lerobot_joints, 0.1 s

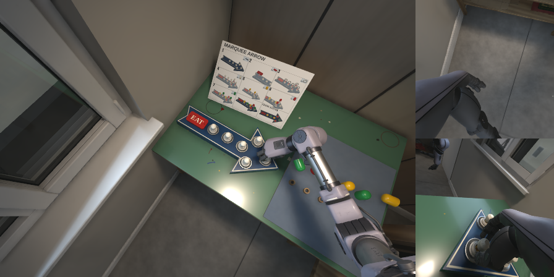R joints -3 27 92 63 -81 -80, 370 -336 892, 0 -1 -100, 22 98 -1, 31, tips 15 23 124, 22 69 125, 5 70 125, -11 40 66, -27 37 59. L joints -34 0 51 6 -32 0, -168 256 660, -79 -9 -61, -61 -3 79, 96, tips 15 12 123, 26 -105 124, 5 -106 125, -16 -106 122, -40 -102 103. Torso joints 646. Base. Camera 214 -15 1733, 35 -10 -93, -27 -96 0
{"right_j1.pos": -3.1, "right_j2.pos": 26.8, "right_j3.pos": 91.7, "right_j4.pos": 62.6, "right_j5.pos": -80.8, "right_j6.pos": -80.3, "right_grip.pos": 33, "right_thumb_x.pos": 15.2, "right_thumb_y.pos": 23.4, "right_thumb_z.pos": 124.1, "right_index_x.pos": 22.5, "right_index_y.pos": 69.5, "right_index_z.pos": 125.3, "right_middle_x.pos": 5.0, "right_middle_y.pos": 70.2, "right_middle_z.pos": 124.8, "right_ring_x.pos": -11.3, "right_ring_y.pos": 40.2, "right_ring_z.pos": 65.8, "right_little_x.pos": -27.0, "right_little_y.pos": 37.3, "right_little_z.pos": 59.2, "left_j1.pos": -34.5, "left_j2.pos": 0.1, "left_j3.pos": 50.7, "left_j4.pos": 6.1, "left_j5.pos": -31.7, "left_j6.pos": -0.3, "left_grip.pos": 100, "left_thumb_x.pos": 15.0, "left_thumb_y.pos": 12.1, "left_thumb_z.pos": 123.1, "left_index_x.pos": 25.9, "left_index_y.pos": -105.5, "left_index_z.pos": 124.4, "left_middle_x.pos": 5.0, "left_middle_y.pos": -106.2, "left_middle_z.pos": 125.3, "left_ring_x.pos": -16.1, "left_ring_y.pos": -106.4, "left_ring_z.pos": 121.7, "left_little_x.pos": -39.7, "left_little_y.pos": -102.0, "left_little_z.pos": 103.2, "t1.pos": 646.2, "forward.pos": 0.0, "left.pos": 0.0, "turn_left.pos": 0.0}

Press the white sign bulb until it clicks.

{"right_j1.pos": 6.4, "right_j2.pos": 22.6, "right_j3.pos": 82.3, "right_j4.pos": 58.3, "right_j5.pos": -99.4, "right_j6.pos": -103.6, "right_grip.pos": 17, "right_thumb_x.pos": 15.2, "right_thumb_y.pos": 33.4, "right_thumb_z.pos": 124.2, "right_index_x.pos": 21.6, "right_index_y.pos": 65.2, "right_index_z.pos": 125.5, "right_middle_x.pos": 5.0, "right_middle_y.pos": 60.2, "right_middle_z.pos": 124.8, "right_ring_x.pos": -11.5, "right_ring_y.pos": 39.8, "right_ring_z.pos": 65.4, "right_little_x.pos": -27.2, "right_little_y.pos": 37.2, "right_little_z.pos": 59.3, "left_j1.pos": -34.5, "left_j2.pos": 0.1, "left_j3.pos": 50.7, "left_j4.pos": 6.1, "left_j5.pos": -31.7, "left_j6.pos": -0.3, "left_grip.pos": 100, "left_thumb_x.pos": 15.0, "left_thumb_y.pos": 12.0, "left_thumb_z.pos": 123.1, "left_index_x.pos": 25.9, "left_index_y.pos": -105.4, "left_index_z.pos": 124.4, "left_middle_x.pos": 5.0, "left_middle_y.pos": -106.2, "left_middle_z.pos": 125.3, "left_ring_x.pos": -16.1, "left_ring_y.pos": -106.4, "left_ring_z.pos": 121.7, "left_little_x.pos": -39.7, "left_little_y.pos": -102.0, "left_little_z.pos": 103.2, "t1.pos": 646.2, "forward.pos": 0.1, "left.pos": 0.1, "turn_left.pos": 0.0}
